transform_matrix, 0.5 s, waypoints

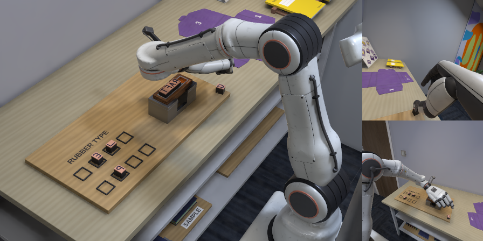R 510 -306 137, 8 -60 -80, -57 -69 46, 31, tips 21 30 176, 21 104 178, 9 61 105, -14 57 94, -30 55 84. Base. Camera -112 888 1106, 39 -63 -67, -83 -55 4
matrix: 0.821 -0.566 0.080 0.510 -0.415 -0.686 -0.598 -0.306 0.393 0.457 -0.798 0.137; gripper: 0.031; thumb: 0.021 0.030 0.176; index: 0.021 0.104 0.178; middle: 0.009 0.061 0.105; ring: -0.014 0.057 0.094; little: -0.030 0.055 0.084
base: 0.000 0.000 0.000

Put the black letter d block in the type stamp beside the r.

matrix: 0.376 -0.922 0.092 0.506 -0.712 -0.351 -0.608 -0.314 0.593 0.164 -0.789 0.098; index: 0.021 0.103 0.178; middle: 0.009 0.062 0.105
